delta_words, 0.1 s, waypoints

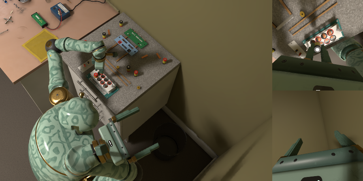R 55 763 262, 89 -10 45, 46 2 -89, 110. L -145 1394 835, 1 100 0, -4 0 -100, 22. Base. Camera 1508, 4 89 45, 100 -4 0

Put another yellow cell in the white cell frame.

R right 0 tipaway 0 L left 13 down 21 away 17 tipaway 0 close 6 B499501500
